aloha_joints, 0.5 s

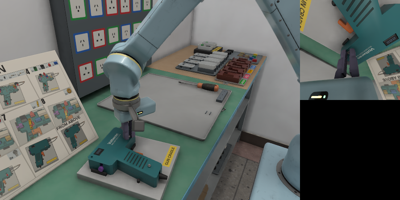R joints -23 32 0 109 -12 45 35, 503 190 64, 0 0 -100, 39 92 0, 7. Torso joints 411. Base. Camera 199 555 414, 48 -75 -46, -84 -55 1
[-0.401, 0.562, 0.007, 1.903, -0.211, 0.784, 0.611, 0.10, 0.411, 0.000, 0.000, 0.000]

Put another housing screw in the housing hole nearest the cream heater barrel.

[-0.616, 0.583, -0.296, 1.896, 0.035, 0.812, 1.552, 0.06, 0.411, 0.000, 0.000, 0.000]
